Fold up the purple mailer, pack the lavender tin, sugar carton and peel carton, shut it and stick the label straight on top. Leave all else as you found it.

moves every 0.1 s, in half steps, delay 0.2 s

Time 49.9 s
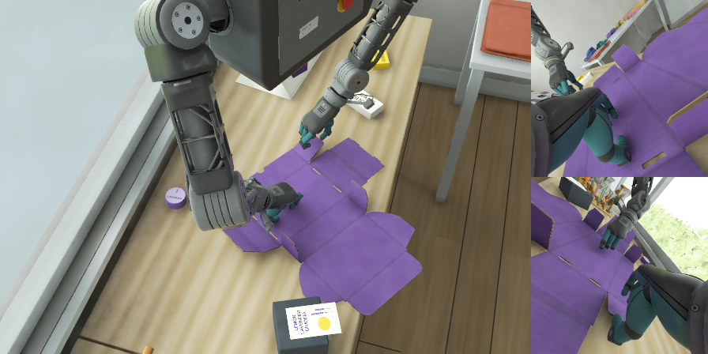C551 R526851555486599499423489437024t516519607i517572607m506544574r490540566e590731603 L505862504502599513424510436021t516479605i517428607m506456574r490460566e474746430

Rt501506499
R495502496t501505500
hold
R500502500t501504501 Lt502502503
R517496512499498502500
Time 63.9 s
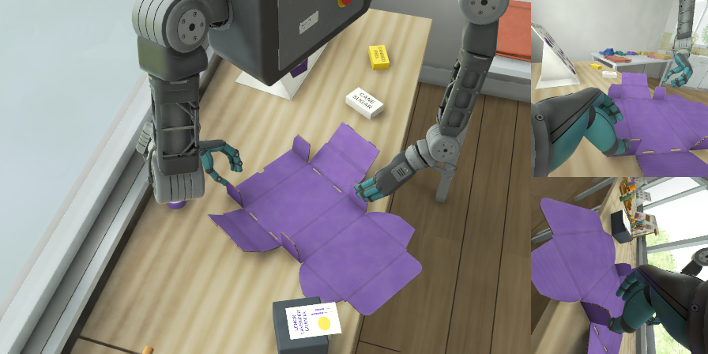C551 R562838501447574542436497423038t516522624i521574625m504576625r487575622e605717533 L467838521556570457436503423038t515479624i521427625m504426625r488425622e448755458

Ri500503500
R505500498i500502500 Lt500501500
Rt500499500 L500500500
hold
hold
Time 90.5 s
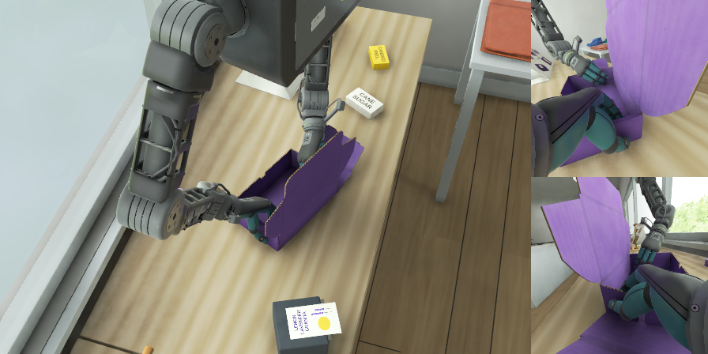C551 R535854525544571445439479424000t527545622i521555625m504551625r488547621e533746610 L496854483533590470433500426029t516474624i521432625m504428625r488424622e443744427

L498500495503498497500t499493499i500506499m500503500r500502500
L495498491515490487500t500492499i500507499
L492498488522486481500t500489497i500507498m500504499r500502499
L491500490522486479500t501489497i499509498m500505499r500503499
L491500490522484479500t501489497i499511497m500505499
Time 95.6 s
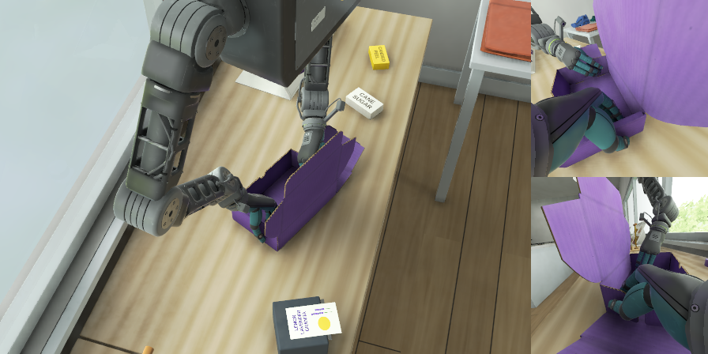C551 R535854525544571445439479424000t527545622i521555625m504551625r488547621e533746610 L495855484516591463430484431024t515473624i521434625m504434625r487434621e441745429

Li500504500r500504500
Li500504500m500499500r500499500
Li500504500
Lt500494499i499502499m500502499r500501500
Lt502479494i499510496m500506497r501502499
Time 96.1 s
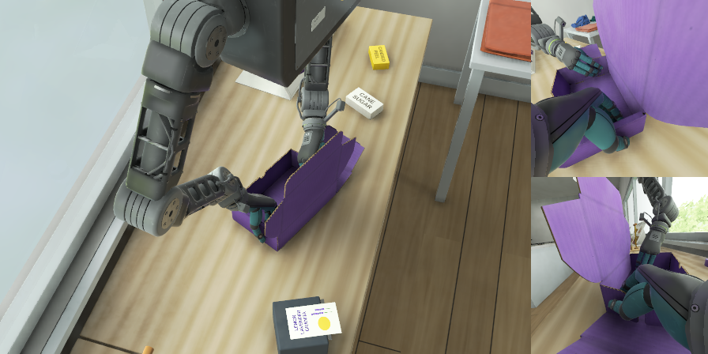C551 R535854525544571445439479424000t527545622i521555625m504551625r488547621e533746610 L495855484516591463430485431023t515474624i522438626m504433626r487435621e441745429

Lt503467487i499517493m501509496r501504499
Lt504466485i499518492m501509497r501504499
L502498501502498495500i499519492
L504496502511492485500t504471487i499515494m500505499r500502500
L503494499518488480500i499516494m500504500r500502500
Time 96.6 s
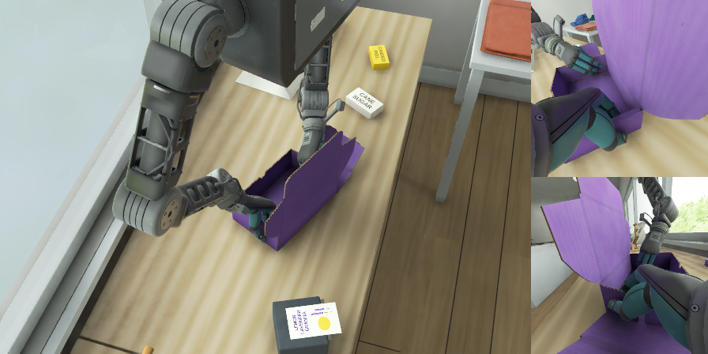C551 R535854525544571445439479424000t527545622i521555625m504551625r488547621e533746610 L494855483518591464430486430005t515464622i521445623m505443622r488440620e441744428

R495512502500500496500 L502494496520486476500t504471486i499517493m500505499
L502496496520488476500t504470486i501519492m500507498r500502500
L502498496520488476500t505473488
L501498494520486476500t506475489i503518492m500506497
L501496494520486474500t506478491i504516493r500502500
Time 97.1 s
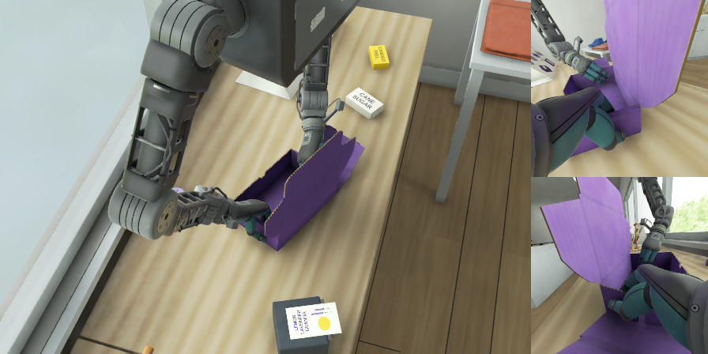C551 R535854525545571445439480424000t527545622i521555625m504551625r488547621e532746610 L493854482537591479436508423004t513462622i516444624m504444624r488442621e441742425

L501496494516488479500t505481493i504514495m500505497
Lt505483494i503515494
Lt503485495i499514494
Lt503486495i499513494
Lt504476490i499518492m501508496r500504499
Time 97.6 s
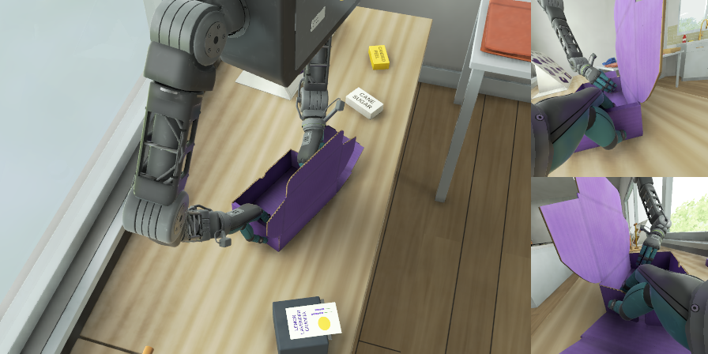C551 R535854525545571445439479424000t527545622i521555625m504551625r488547621e532746610 L494854482549587492445524420004t514463623i521444625m504443624r488442621e446743423

Lt505472487i499520490m501509495r500504498
Lt505470486i497521490m501511495r500504498
Lr500504498
Lt505471486i500522489m501511494
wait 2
L503500503487506499500t505475489i500518492m500510494
L502502505473512501500t504479492i501516494m500509495r500503499
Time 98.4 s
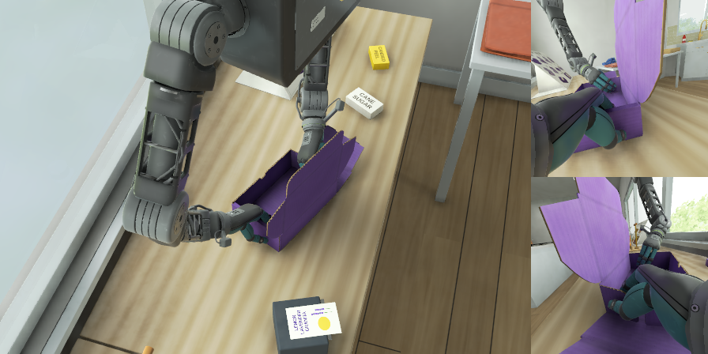C551 R535854525545571445439479424000t527545622i521555625m504551625r488547621e532746610 L494854481550586492444524420003t514462623i519444625m505444624r487443621e446743423

L500502509466516502500t504481493i502516493
L500502504465514500500t504482493m500507496r500501500
L499506502468512492500t503482494i499513495
L498508499473508488500i499511495m499505497
L498510499475506482500t502483494i499510496m500505498
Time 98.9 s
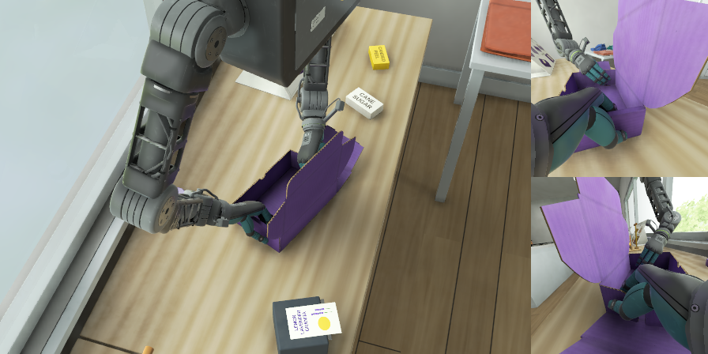C551 R535853525545571445439479423000t527545622i521555625m504551625r488547621e532746610 L494854482548580464436505424004t515464624i521445625m505445622r487444621e439746433

L499514497475504482500m500504498
L497516497481502485500t503480493m500501501
hold
Lt503480492
hold
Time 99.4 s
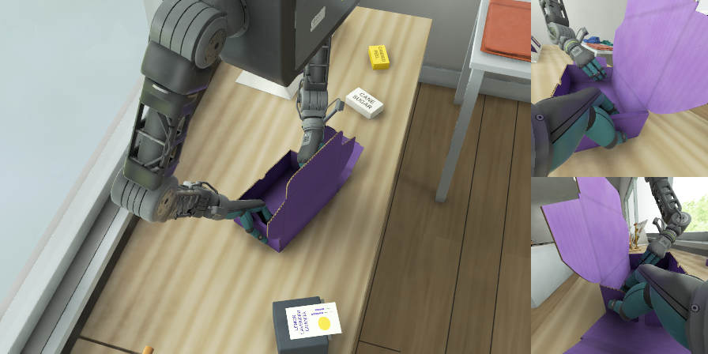C551 R535854525545571445439479423000t527545622i521555625m504551625r488547621e532746610 L494854482550573454432501426005t514466624i521447625m504446623r488445620e438748439

hold
R493510497503502499500 Lt503480493
R489506491504502502500
R487502485504502502500
R486500483503502503500t497522489i498484493m501493496
R487500485t498509496i499495498m500497498r500498499
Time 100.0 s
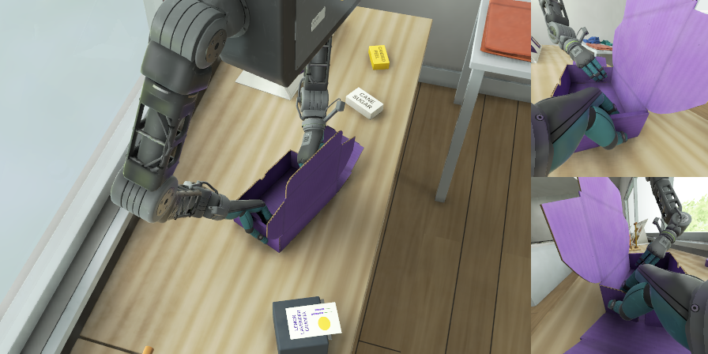C551 R534853524544572447439480423000t527544622i521554625m504551625r488549622e532746610 L494854482550574454432501426005t514467624i521447625m504446623r488446620e438748439

Rt500500499i501502501m500501500r500500499
Rt500499500i501505501m500503500r500502499
Rt500498499i501507500m500505499r501503499
Rt493489501i500511500m500512499r500515499
Rt490486501m500512500r500516499 L496514494488496488500
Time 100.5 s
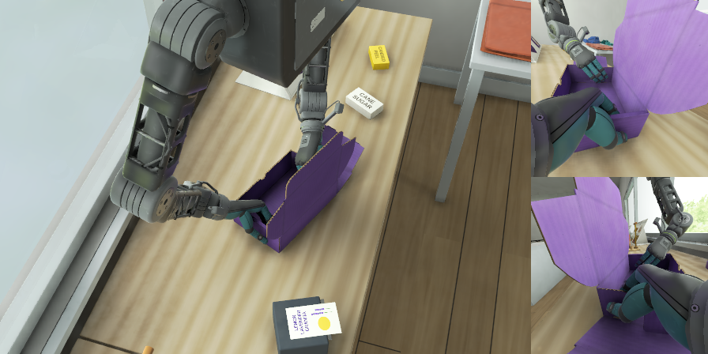C551 R533853523543573447439480424003t527539623i521558626m504555625r488553622e532746610 L494854482550574454432500427005t514466624i521447625m504446623r488446620e438748439

Rt488486501i500505500m500508501r500512500
Rt493495501r500504500 Lt503481493
Rt497501501r500500501
R498494505502502501500t500502500i500501500m500501500
R486466522508514506500
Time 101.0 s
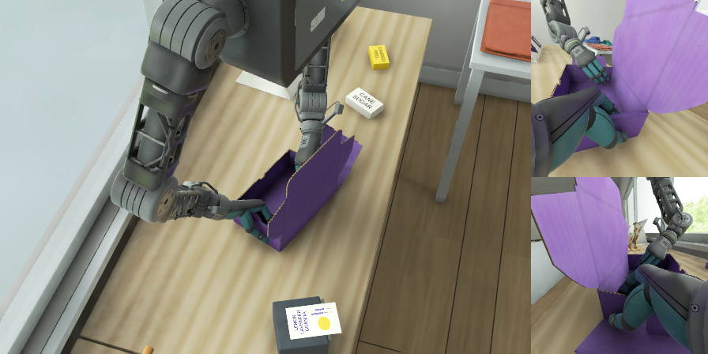C551 R533853522542573447438480424026t515525625i521566625m504566625r488568621e532746610 L494854482550573454433500426005t514466624i521446625m504445624r488445620e438748439

R473436545514524513500t500505500i500496500m500496500r500495500
R483418563514528524500t500510498i500495499m500497499
R500416564510524535500t500504500i500496500m500496500r500495500
R532426565509518543500t500502500i500498500m500499500
R552442569509514548500t501512496i500492498m500496499
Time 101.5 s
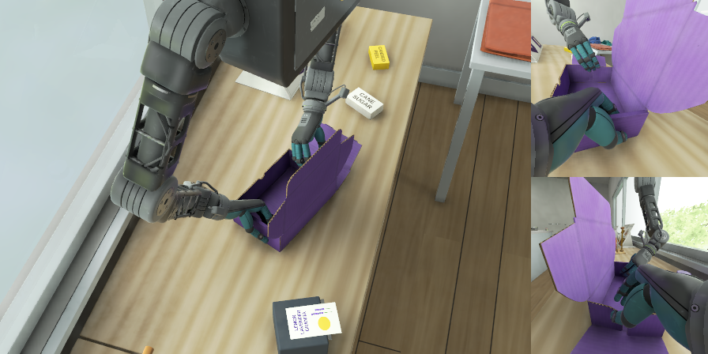C551 R529839533521583448429476434015t515533623i521562625m504563625r488563622e551733624 L494854482551573455433500426005t514465624i521446625m504445624r488445620e438748439

R574462570505510544500t500502500i500498500m500499500
R584482568501508538500t501511496i500493498m500496499
R584510566497506531500t500497501i500501500m500500501
R580534560495506526500t500502500i500499500m500499500
R563560550492506518500t500497501i500502501
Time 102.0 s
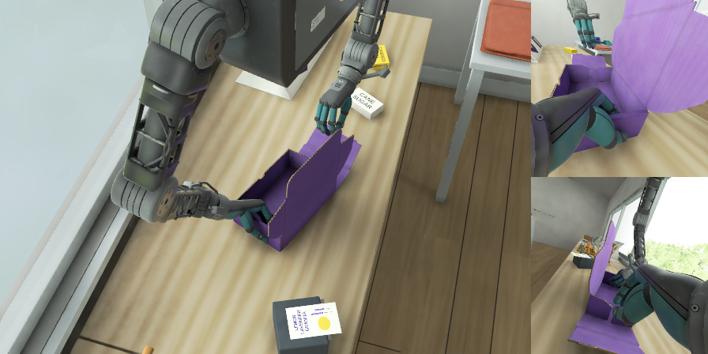C551 R544831550487586450435455439001t516542621i521556624m504560624r488561622e574719624 L495854482551573455433500426005t514465624i521446625m504445624r488445620e438748439

R546578540493504510500t500496502i500502501m500501500
R523590521t499493502i500504501
R509592509t499494502r500501500
R503568499
R497534497t500498500
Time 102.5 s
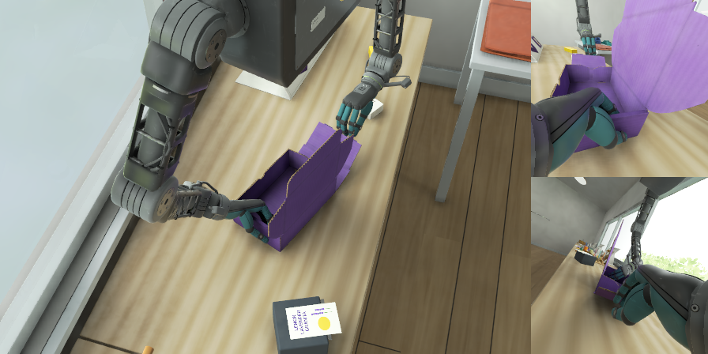C551 R555851559478582447438446443011t515534624i521561625m504558624r488562622e569736609 L494854482551573454433500426005t514465624i521446625m504445624r488445620e438748439

Rm500505502
Rm500506503
R494502493m500507503
R496502498m499508503
R502498516498496499500
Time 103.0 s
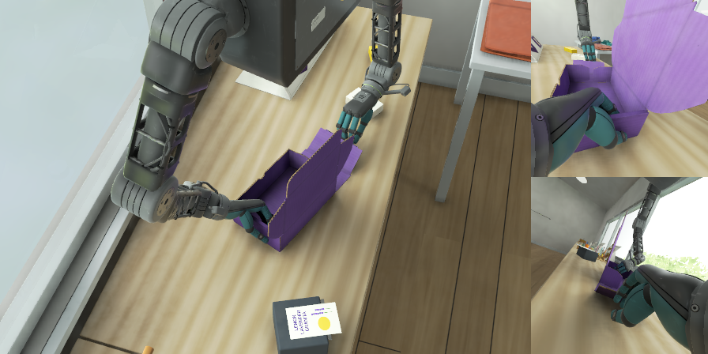C551 R555853559478582447438446443013t515532624i521561625m504558624r488562622e567740604 L494854482551573454433500426005t514465624i521446625m504445624r488445620e438748439

R505500528t500501500r500499500
R501514522500496500500
R498524504m500499500
R495518496m501497499
Rm501496499
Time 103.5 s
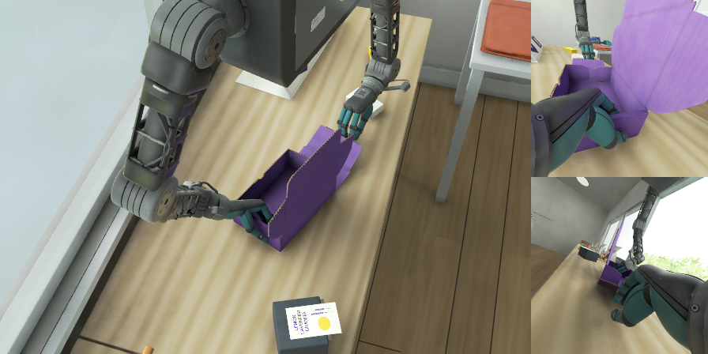C551 R555855563479581446439446442015t515533624i521561625m503565627r488561622e563743602 L494854482551573455433500426005t514465624i521446625m504445624r488445620e438748439

hold
hold
R490500489
R479496478
R477482472
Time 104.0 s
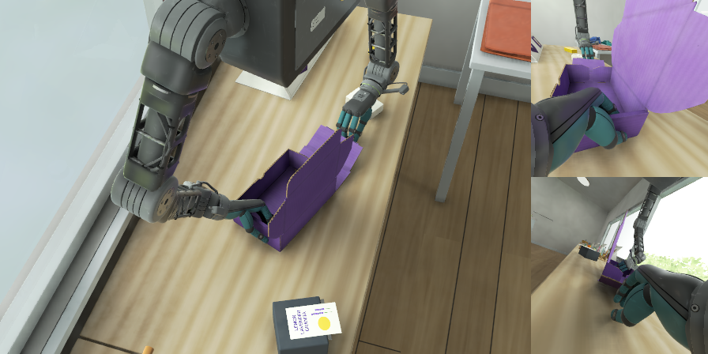C551 R555856562479582446439446442013t515533624i521561625m504561626r488561622e563744601 L494854482551573455433500426005t514465624i521446625m504445624r488445620e438748439

R483468479
R481460478m499501500
R478460475e517462545
R477460472e513466539
R475464472
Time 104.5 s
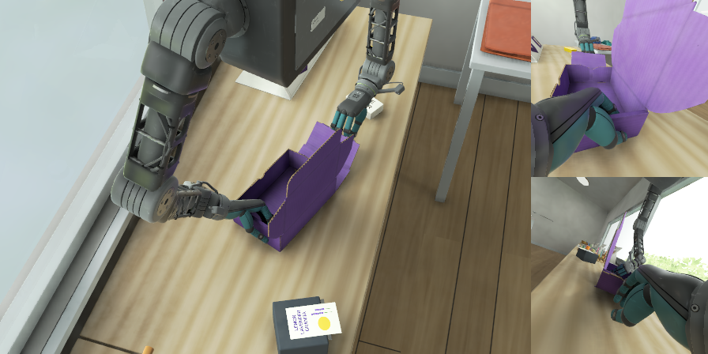C551 R550848556479582446439446442013t515533624i521561625m504561625r488561622e568735611 L494854482551573454433500426005t514465624i521446625m504445624r488445620e438748439

R478466471
R479472473
R486482483
R495494496
R515504520m501501500
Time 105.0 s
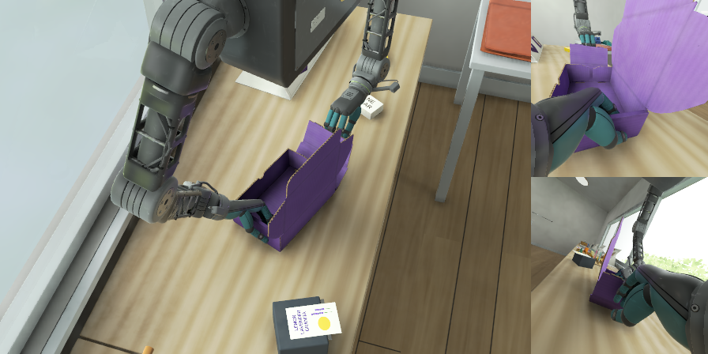C551 R544841549479582446439446442013t515533624i521561625m504561625r488561622e571730616 L494854482551573455433501426005t514465624i521446625m504445624r488445620e438748439

R530512540
R539526550
R536540547m500499500
R522556529
R508562512
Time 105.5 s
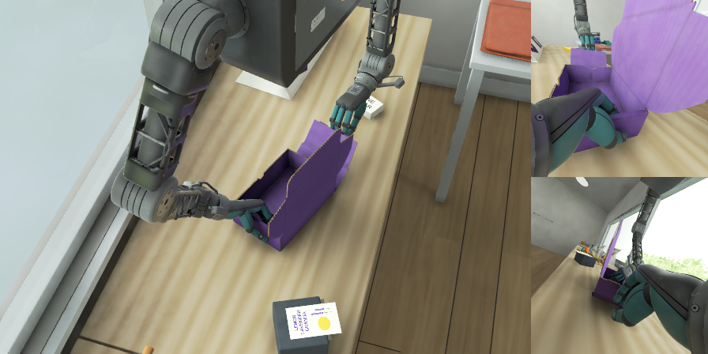C551 R551845558479582446439446442014t515533624i521561625m504561625r488561622e570733613 L494854482551573455433501426005t514465624i521446625m504445624r488445620e438748439

R498544499
hold
Rm500501500
hold
hold
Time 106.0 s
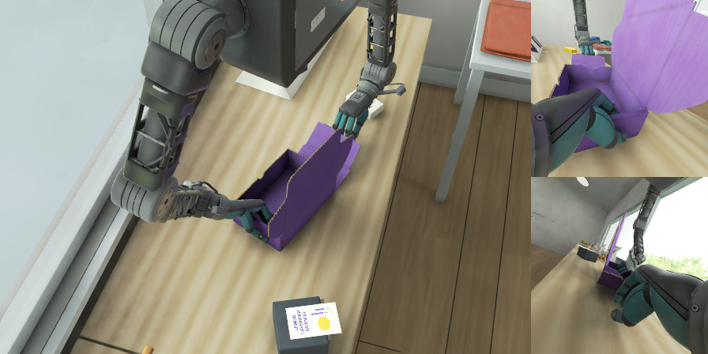C551 R552854559479582446439446442013t515533624i521561625m504560625r488561622e565741605 L494854482551573454433500426005t514465624i521446625m504445624r488445620e438748439

R498510499
R495518496t500499500m499502500r500501500
R482512481501498498500
R474498469503498497500t500495500i500504500m500504500r500504500
R469486462504498495500t500496500
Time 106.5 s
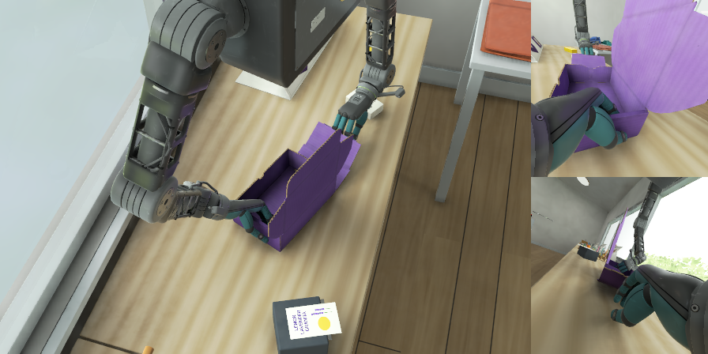C551 R551856558480582446439446441015t515532624i521561625m504562625r488562622e563743603 L494854482551573454433500426005t514465624i521446625m504445624r488445620e438748439

R468476459504500495500t500494500i500506500m500505500r500506500
R462462452506500496500t500494500i500506500m500507500r500506500
R458450446506498496500i500505500m500508500r500505500
R457446444506498496500t500492500i500508500m500512500r500508500
R458448446t500495500i500505500r500505500
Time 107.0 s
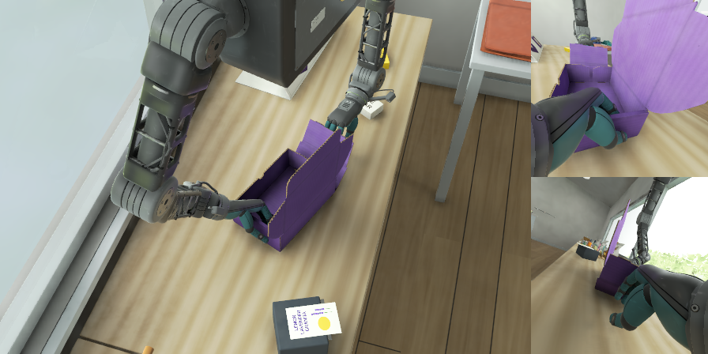C551 R541847545484585450438452438032t515524624i521570625m504572625r488571622e568735612 L494854482551573455433501426005t514465624i521446625m504445624r488445620e438748439

R461456450501500498500t500493500i500507500m501511499r500507500
R458466451500500500500t500495500i500505500m501509500
R459482449t500494500i500505500m501509500r500505500
R458496446m500506500
R460512452501500498500
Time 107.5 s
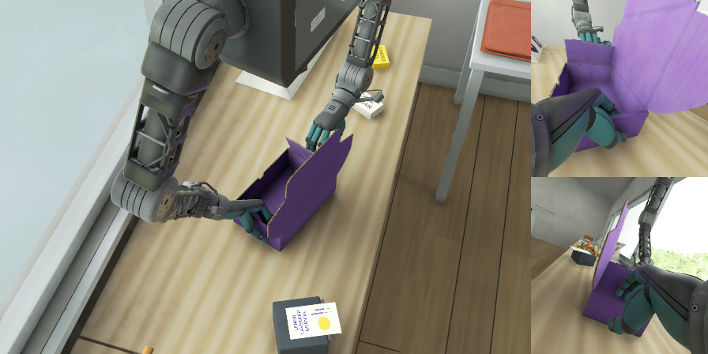C551 R533839534485586452438454437049t515515624i521579625m505580624r488578622e570732615 L494854482551573454433501426005t514465624i521446625m504445624r488445620e438748439

R468526459505498494500t500503500i500497500m499500501r499500500
R484534473508494482500
R495534478509492471500t500505500i500495500m500488501r500495500
R501526487508494468500t500505500i500495500m500489501r501500500
R506516492508494473500t500499500m500495500r500501500
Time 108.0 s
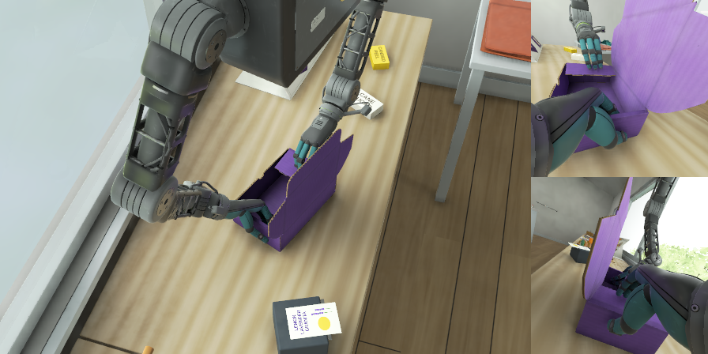C551 R527844525496589455435463433048t515517624i521576625m504581625r487578621e564738611 L494854482551573454433500426005t514465624i521446625m504445624r488445620e438748439

R509512495506494476500t501500500i500499500r499500500
R507514494505492478500t501506499i500497499m500499499r500499500
R504520495508492477500r500499500
R502526495512490477500t501507500i500497500m500497500
R502530490513490475500t500505500m500496500r500499500
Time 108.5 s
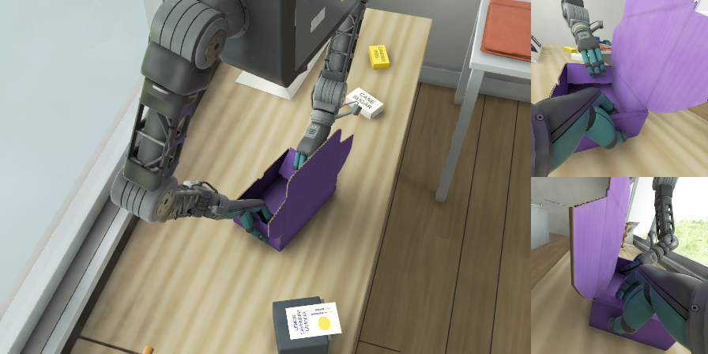C551 R529849524517591461434482427038t515520624i521571625m504576625r487578621e552740615 L494854482551573454433500426005t514465624i521446625m504445624r488445620e438748439

R501530492513490475500i500498500r500498500
R500520496513490482500t500507499i500496500m500495500r500499500
R500510500512492488500t500509498i500495499r500499500
R503504499510492491500t500510498i500495499m500496499r500499500
R501504498508494493500t500511498i500495499m500496499
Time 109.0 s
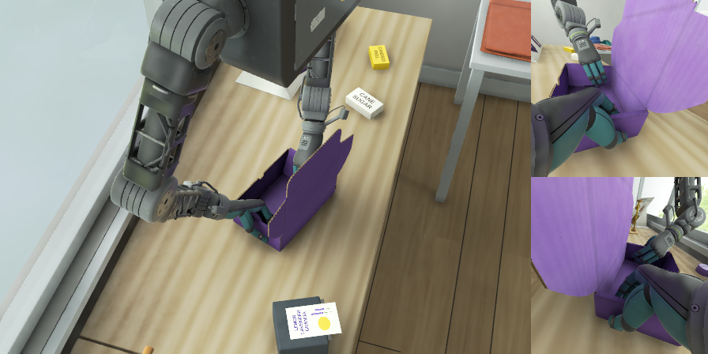C551 R530854523536590475439503421030t516525624i521567625m504571625r487576621e534743615 L494854482551573454433500426005t514465624i521446625m504445624r488445620e438748439

R502500501497502503500t500510498i500495499r500498500
R505498504484510512500t500511498i500494499m500497500
R507498508477514518500t499514497m500497500r500498500
R505500509476514520500t500513497i499493498m500496499r500498500
R507500510475516522500t500514497i499492498m500495499r500498500
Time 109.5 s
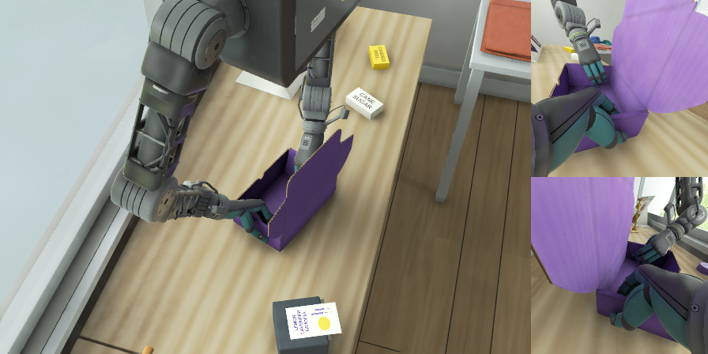C551 R531854524529589466435492424022t515529623i521564624m504567625r488574621e540743615 L494854482551573454433500426005t514465624i521446625m504445624r488445620e438748439

R505500509478514521500t501514496i499490497m500495498r500498500
R504502506485510513500t501514496m500494498r500497500
R501502503t501515496i500487496m500492498
Ri500486496r500497500
Rt502516495i500485495m501491497r500497499
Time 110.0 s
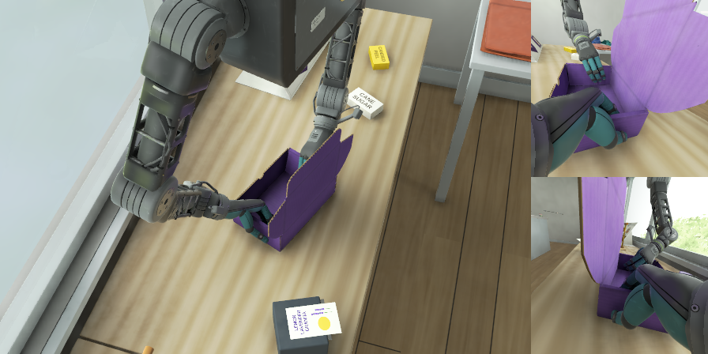C551 R532854525516586452431475432019t515532623i521564625m504567625r488571622e552743611 L494854482551573454433500426005t514465624i521446625m504445624r488445620e438748439

Rt502518494r500497499
hold
Rt502520493i499484494m500491496
hold
Rt502522492i499483494m500490496r500497500
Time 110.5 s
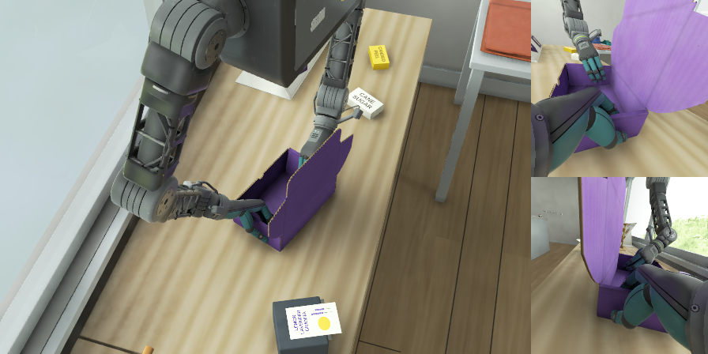C551 R532854525516586452431475432019t515532623i522564625m504567625r487570621e552743611 L494854482551573454433500426005t514465624i521446625m504445624r488445620e438748439

hold
Rt502523491i498482493
Rt503524490m500490496r500496499
Rt503525490i499481493m500489496r500495499
Rt502518493i500486495m500492497r500497499
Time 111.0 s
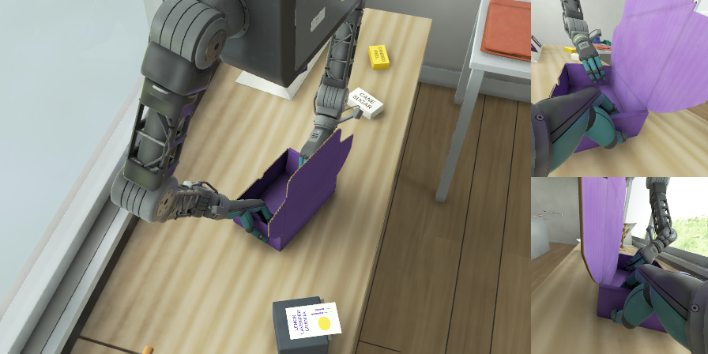C551 R532854525516586452431475432018t515532623i520564625m504566625r487569621e552743611 L494854482551573454433500426005t514465624i521446625m504445624r488445620e438748439

Rt501505499i500496499m500498499r500499500
Rt500498500i500502500m500503500r500503500
Rt500496500i500504500m500505500r500505500
Rt500496500i500504500r500505500
hold
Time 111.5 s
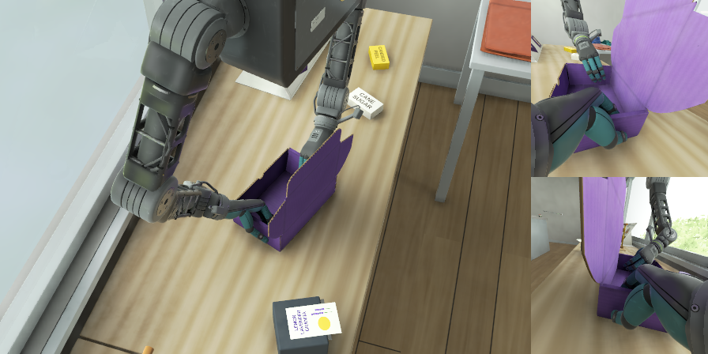C551 R532854525516586452431475432022t515530623i521566625m504568625r487571621e552743611 L494854482551573454433500426005t514465624i521446625m504445624r488445620e438748439

R500500500503500499500m500501500
R496500498511494494500
R493502497520490489500
R489502495524488486500m501500500
R490502493526488485500i499500500m501499500
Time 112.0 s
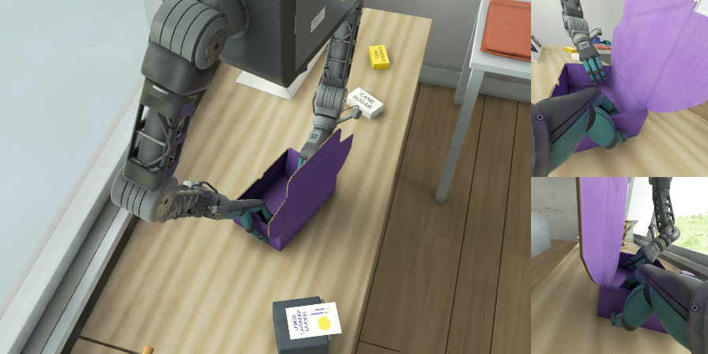C551 R531854525522589461433485427028t515527623i521569625m504572625r487574621e549743612 L494854482551573454433500426005t514465624i521446625m504445624r488445620e438748439

R490500493526486485500
R491500491526486485500
R491502491526486485500r500498500
R491502491524488485500t499503500i500499500r500497500
Rt499505499m499499500
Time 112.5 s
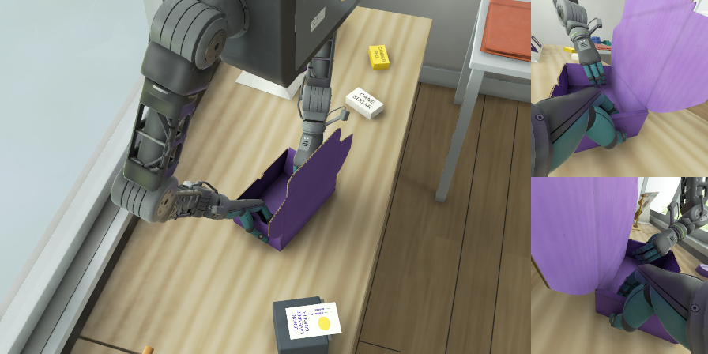C551 R530855524535592483441508420031t515524624i520569625m505571625r487573621e533744615 L494854482551573454433500426005t514465624i521446625m504445624r488445620e438748439

Rt499506499
R500500500501500498500t499507498
Rt500501500i501496500
Rt500499500m500501500r500501500
Rt500501500i501500500m500499500
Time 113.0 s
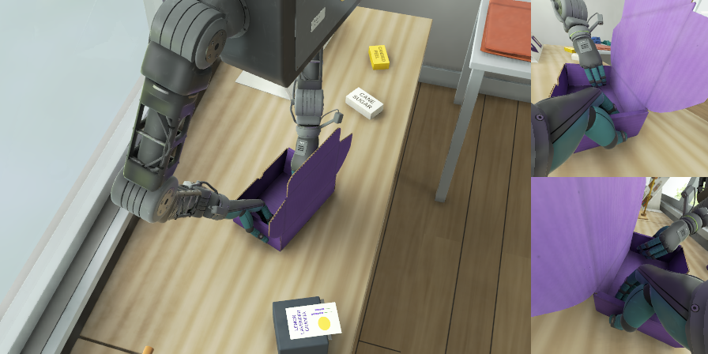C551 R530855524539591491444516419031t515524624i520568625m504571625r487571621e526744614 L494854482551573454433500426005t514465624i521445625m504445624r488445620e438748439

Rt501517496i500494498m500496499r500499500
Rt503531490i499487495m500491497r500497500
Rt504538485i499482493m500490496r501495499
R495500498497500503500t503534486r501494499
R495498498488506508500t503533487i500484495m500491498
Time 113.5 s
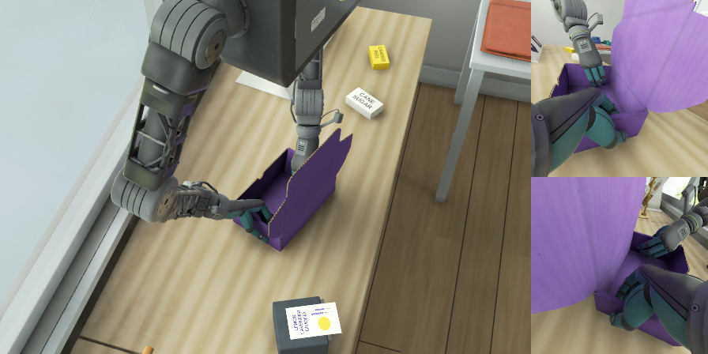C551 R530855525540591491444516419021t516529623i521563624m504566624r488569621e526744614 L494854482551573454433500426005t514465624i521445625m504445624r488445620e438748439

R496496498479510513500r500497500
R500496500474512515500t503531486m500495499r500498500
R498496499473512516500t503532486i499483494m501493498r500498500
R498496499471514516500t502530487r500498500
R498496499470514517500m500496499r500498500
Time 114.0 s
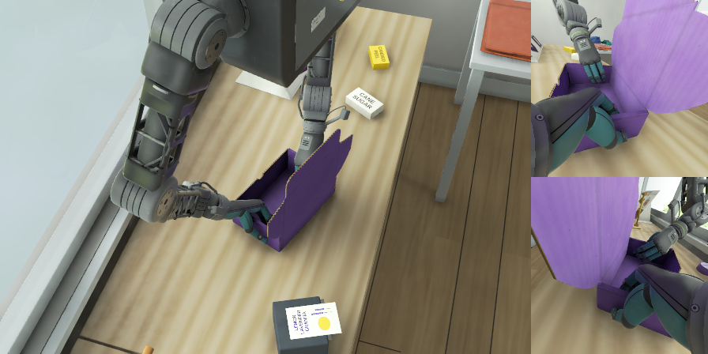C551 R531855525531592474438499422005t517537622i521556623m504558622r488563620e540743615 L494854482551573454433500426005t514466624i521446625m504446623r488446620e438748439

R501496498470514517500t502527487i498485494r500498500
R501498498476512515500m500496498r500498500
R499498497484508511500i498484493m500495498r500498500
Rt502525488i499483492r500498500
Rt502524488m500493497r500497499
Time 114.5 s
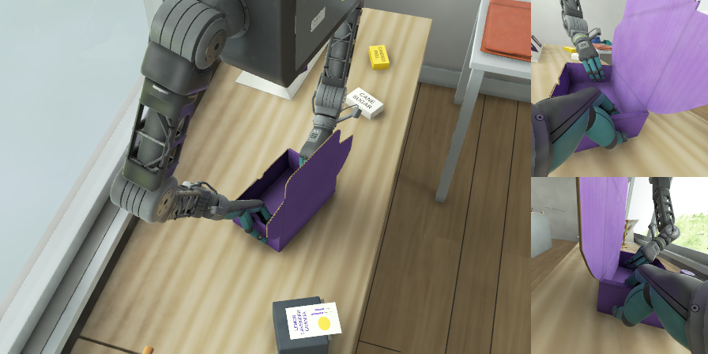C551 R532854526516587453432476431004t516539621i519558624m504559623r488560620e552743611 L494854482551573454433500426005t514466624i521446625m504445623r488446620e438748439

hold
hold
R493498492499494487500t503522490i502484493m501494497r500498500
R491500490503488473500t502518492i502486494m501495497r500499500
R489500491507486466500t501515494i501488495m501496498
R493502490505486465500t500514495i499490496
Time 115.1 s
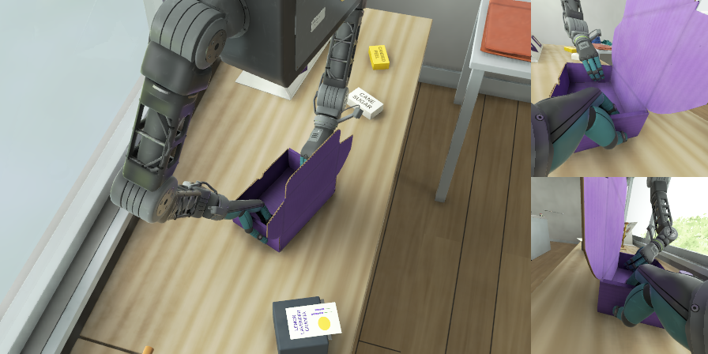C551 R532854525526586455433482428004t516539622i521557624m504558623r488559620e546743613 L494854482551573454433500426005t514466624i521446625m504446623r488446620e438748439

R494504493497488468500t500513495i499492496m500498499
R495508496489492471500t500513495i499493497m500499500
R497510497486494472500i500494498
R496516498486496472500t503515495m500502501
R496516500488498477500t504515495
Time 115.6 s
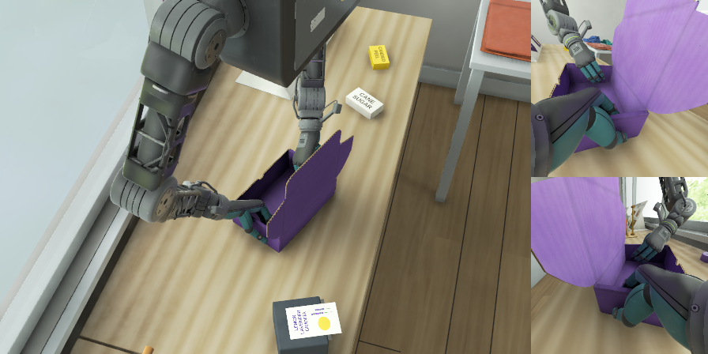C551 R532854525549576457437497422006t513536622i520556624m504557622r488559620e524744613 L494854482550573454432500426005t514466624i521446625m504446623r488446620e438748439

hold
R501518503491502485500i499497498
Rt504516494
R501516503
Ri500497499
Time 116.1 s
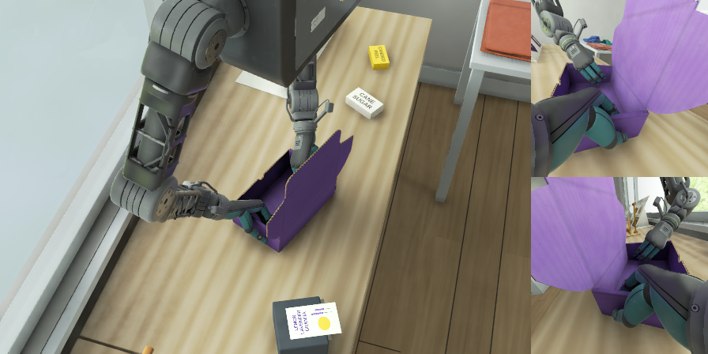C551 R531854525553574459439499421008t513534623i520554623m504559623r488559620e520744612 L494854482550573454432500426005t514466624i521446625m504446623r488446620e438748439

hold
R504508502493504490500t505525490i500492497m500497499r500499500 L500508489493496492500t504471487i499514493m500503498r500500501
R507496499500504500500t506531485i500488494m500495498r500498500 L505494485500492500500t505465483i499518491m501505497r500501500
R506488496501504503500t502516494i500494497m500498499r500499500 L507488484503490503500t502482493i499509496m500503498
Rt499498501i499499500m500502501r500501500 L508488486t500502500i501500500m500501500r500501499
Rt499494501i499501500m500504501r500503500 L501496498t501504500i502499500m500498500r500499499
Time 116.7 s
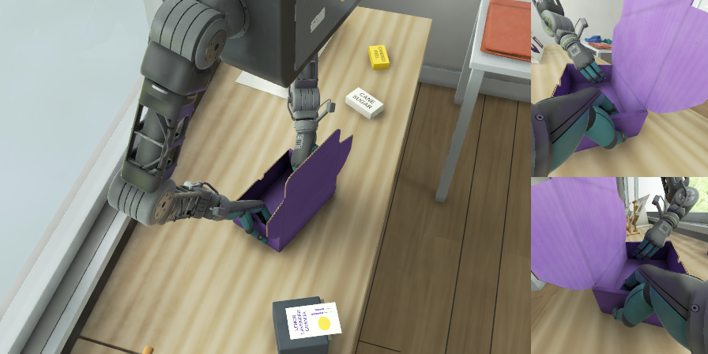C551 R532853525550577461439500421005t514537622i521556623m504557622r488558620e522744614 L495853480549576457435499424004t513464623i519446625m504445623r488445621e437746434

Rt500493501i499502500m500505501r500505500 Lt501505500i501497500m500496500r500496500
R502500501t500495500m500503500 L498502499501500498500t501508500i500490500m500491500r500495500
Lt501505501i500488500m500492501r500491501
Li500492501m500494502r500492501
Ri501503501m500502501r500502500 Li500498500
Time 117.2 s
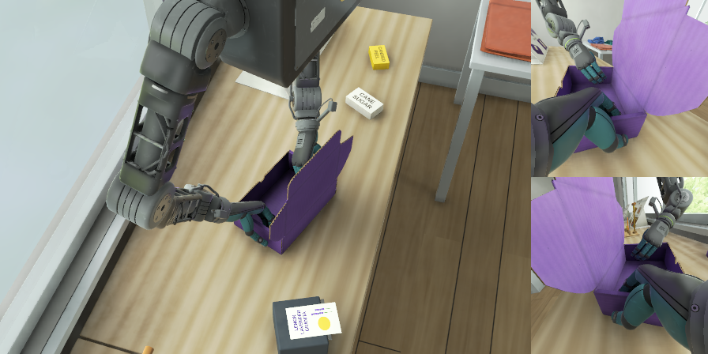C551 R532852524551575459438499422016t513529623i520558623m504562623r488563620e523743614 L495852480550575458436500423022t515473624i521436625m504437624r488439620e437746434

R499486502504502506500t501496501i501508502m500506502r500506501 L499486502505498504500t500502500i500498500m500496501r500495501
R496460505507506518500t501495501i501509502m500506502 L494462504515496511500m500496500
R493442510510506526500i500507501m500505501 L489444504524494515500r500497500
R492440512513506530500r499502500 L487440505528494517500
R490444513513504530500t501499500 L486442507527494519500
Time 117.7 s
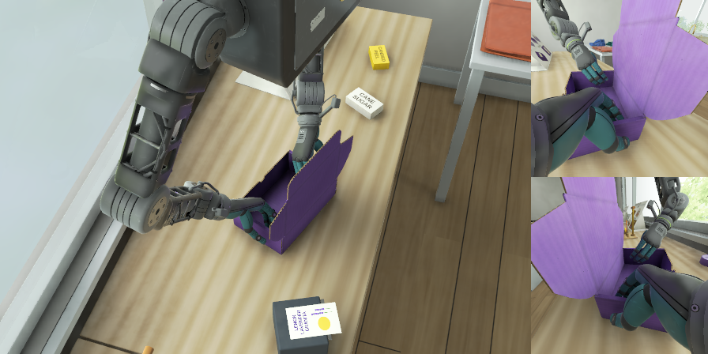C551 R531846525542582461436496423028t514525624i521567626m504568625r488569621e531739621 L494846481547582466437503422029t515475624i521431625m504431625r488431622e434741426

R494448513513504530500i500501500 L487446505526496520500e479452453
R494460513512504523500 L491460505521498516500
R499480508508502512500 L495480502
L499496502
hold
